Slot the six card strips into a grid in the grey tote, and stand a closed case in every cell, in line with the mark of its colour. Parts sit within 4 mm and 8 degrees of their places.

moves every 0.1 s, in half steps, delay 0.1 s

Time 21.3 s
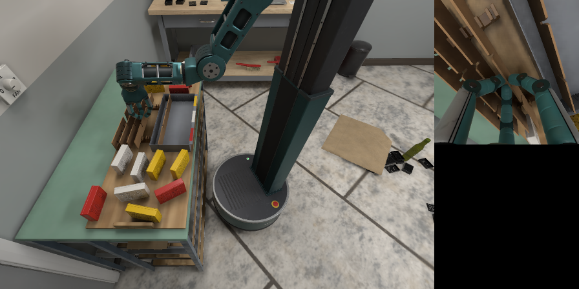C551 R421645410500600501549501413007t500490653i511506653m490506652e495583401

R508460500t500511494i486492491m512493492
R520446500500500498500m509495495
R553448500499500496500t500510495i486491491
R586460500499500494500i485491490m509495495
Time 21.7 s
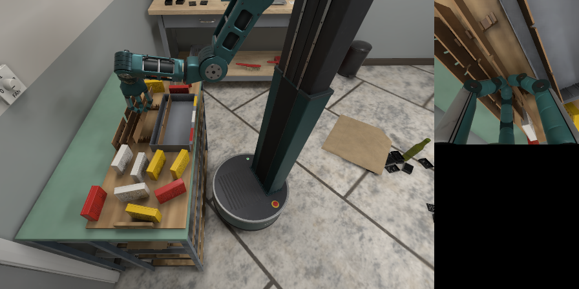C551 R424636410500600501548500413001t500493651i509505652m493504650e497584401

R598480498499500494500
R594494498499500494500i486491491
R578506499501500494500t500509496i487492492m508496496
R557512499501500494500
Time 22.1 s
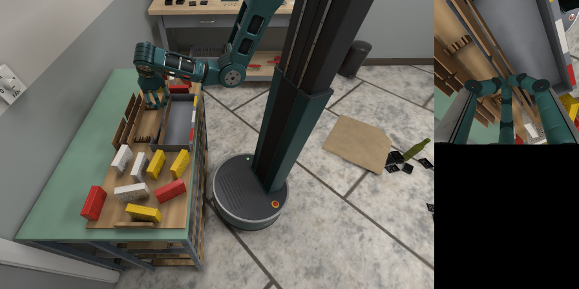C551 R443632410504600500548498412001t500493651i509505652m493504650e511591402

R533514500t500508495i488492492m507497496
R512512500t500507496i489493493m506497497
R502508500t500506497i490494494m504498498
Rt500505497i491494494m504499498
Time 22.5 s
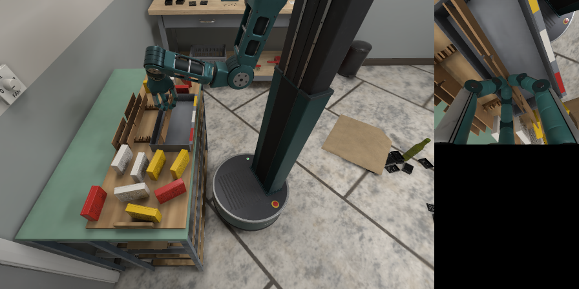C551 R449635410506600500548498413001t500493651i510506652m493504650e518592402

Ri490494494m504499498
Ri491494494m504499498
R500500500498500500500t500506497i489493494m505498498
R501502504493498503500t500507497i488492493m506498497
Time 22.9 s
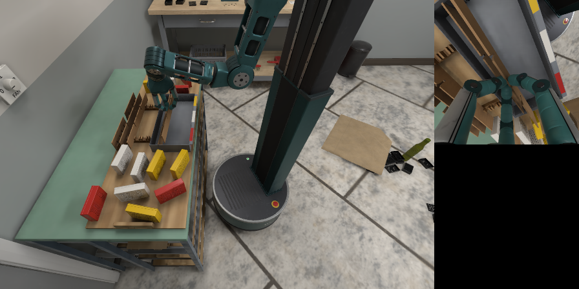C551 R449635410506600500548497413002t500493651i510506652m493504650e518592403

R501506506489496504500t501508496i487491492m507497496
R501516504491496504500i487492492m506498496
R500524502t501507496i489492493m505498497
R500524500t501506497i490493494m505499498
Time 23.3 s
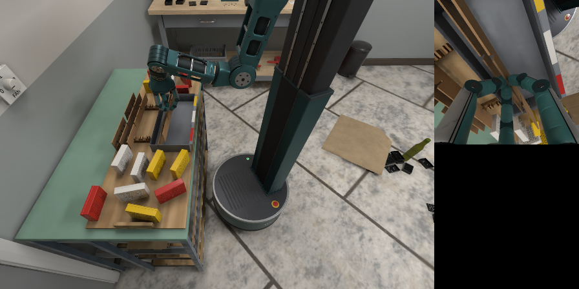C551 R450637410503600494550494414001t500493651i510506652m493504650e520593404

R500518500t501506497i490493493m505499498
R500518500502500500500t501506497i489492493m505499498
R500524498504500501500t501506497i489492493m505499498
R501528496506500499500t501506497i489492494m505499498
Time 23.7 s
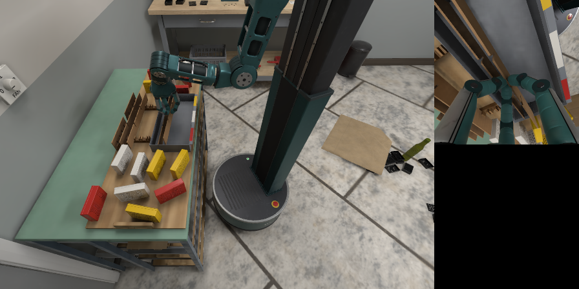C551 R449642410503600495550494414002t500493651i510506652m493504650e521593404

R503534496t501506497i490493494m505499498
R500534498t501506497i489492494m505499498
R500530498t501506497i489492493m505499498
R500520500t501506497i489492493m505499498
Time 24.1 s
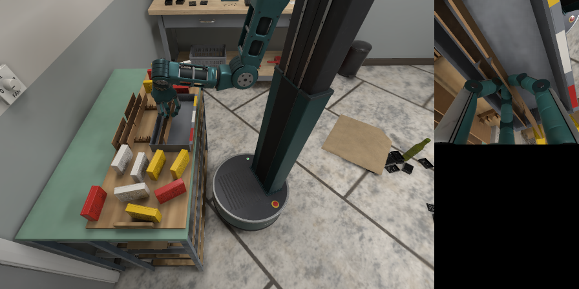C551 R449646410503600498550496414001t500493651i510506652m493504650e521593403

Rt501505497i489492493m507496496
hold
Rt501506497i488492493m508495495
R500506500t501508496i486491491m509495494
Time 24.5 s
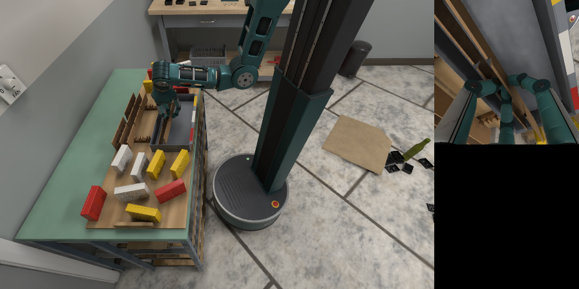C551 R449647410503600498550496414001t500493651i510505651m493504650e522593403

R500494500t501508496i484490490m510494493
R500480500t501508496i485490491
R500462500t501508496i485490491
R500454500t501508496i485490491
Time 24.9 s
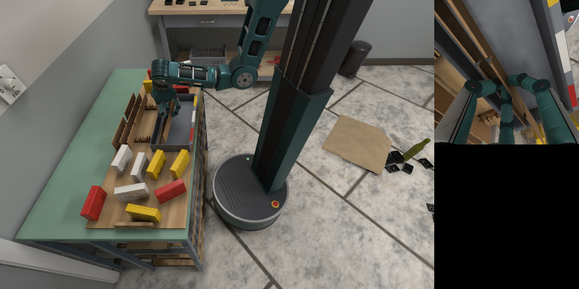C551 R449645410504600498550496414000t500493651i510505651m493504650e522593403

R500468500
R500488500t501507496i486491491m509495494
Rt501507496i486491491
Rt501506497i487492492m509496495
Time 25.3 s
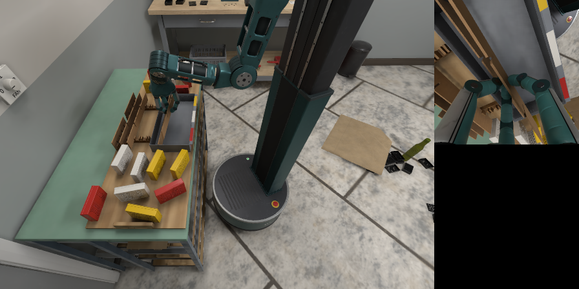C551 R449639410503600498550496414000t500493651i510506652m493504650e521593403

Rt501506497i487492492m509496495
R500506498503498496500t501506497i487492492m509496495
R501514496505498493500
R498524498503498493500t501506497m508496495
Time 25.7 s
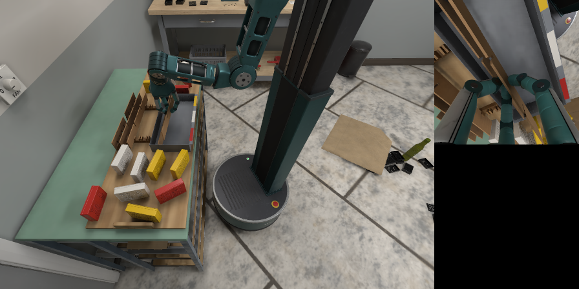C551 R450640410505600499551496414001t500493651i510506652m493504650e520593403

R498528500t501505497i488493493m508496495
R500524502500500500500t501505497m508497495
R502518502t501505497m508497495
R502518500504500501500t501505498m508497495
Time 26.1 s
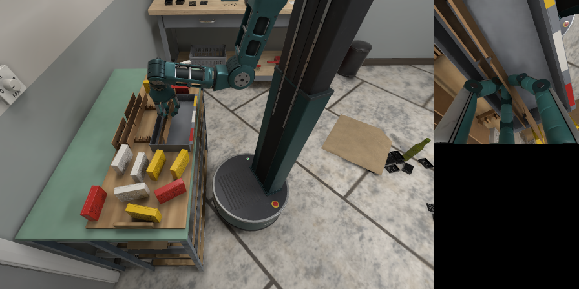C551 R449645410508600500551496414001t500493651i510506652m493504650e519593403

R500524498506500501500t501506497i486492491m510496494
R498524498506500501500t501507497i485491491m510496494
R498520500t501506497i486492492m510496494
R500512500t501506497i487492492m510496494
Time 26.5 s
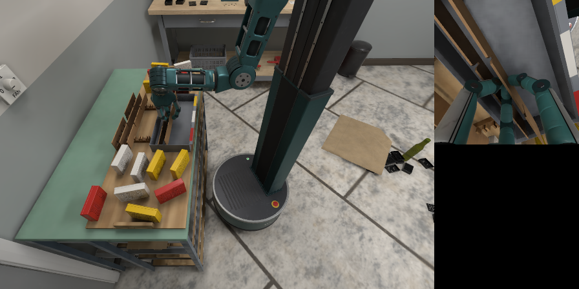C551 R449650410507600504551499414001t500493651i509505652m493504650e520593402

Rt501505497m509496494
Rt501505498i488493493m509497495
Rt501504498m509497495
Rt501503498i491495495m506498496
Rt500501499i497498498m502499499
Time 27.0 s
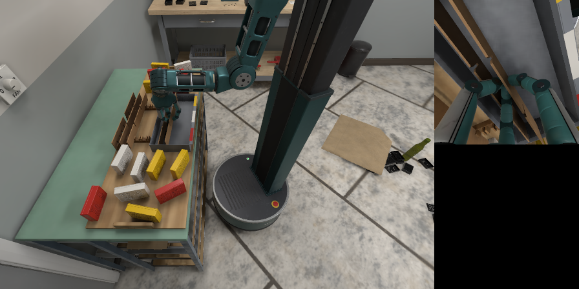C551 R450651410507600503551499414001t500493652i510506652m493504650e520593402

R498498500t500499500i501500500m499500500
Rt500499500m499501500
Rt500498500i501501500m498501500
Rt500498500i501501500m498501500
